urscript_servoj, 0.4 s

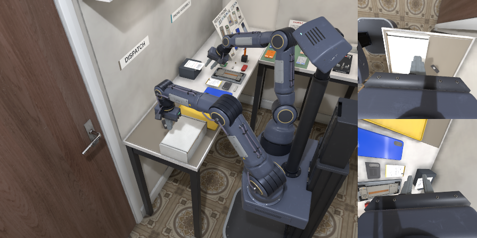R joints -11 12 -40 93 4 38 40, 518 -441 177, 54 -8 -84, 81 30 50, 26. L joints -33 41 -18 67 -7 80 -74, 538 74 164, 0 0 -100, 100 -6 0, 0. Torso joints 412. Base. Camera 60 906 1137, 33 -64 -70, -92 -39 -7
servoj([-0.1912, 0.2137, -0.6969, 1.6154, 0.0738, 0.6571, 0.6923]) # right
rq_move(194) # right
servoj([-0.5684, 0.7123, -0.3201, 1.1758, -0.1275, 1.3889, -1.2939]) # left
rq_move(255) # left
set_torso([0.412])
set_base([0.000, 0.000, 0.0000])

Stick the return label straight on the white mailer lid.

servoj([0.3082, 0.3064, -0.4040, 1.5953, 0.7420, 0.4702, 0.1441]) # right
servoj([-0.5684, 0.7125, -0.3201, 1.1754, -0.1274, 1.3900, -1.2938]) # left
set_base([0.000, 0.000, 0.0006])
